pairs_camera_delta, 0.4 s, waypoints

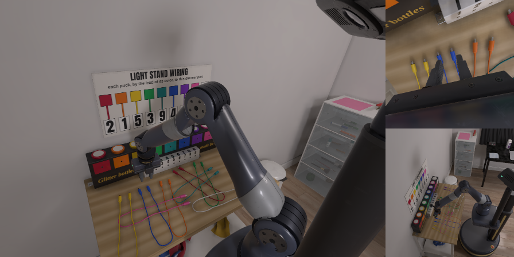R -209 218 886, -15 77 63, 87 -19 44, 30. Base. Camera 712, 5 -87 -49

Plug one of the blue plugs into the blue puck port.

position x=-1 y=+2 z=+2 rotation rx=+0.1 ry=-0.2 rz=+0.2 | base forward=+0 left=+0 turn_left=+0.0
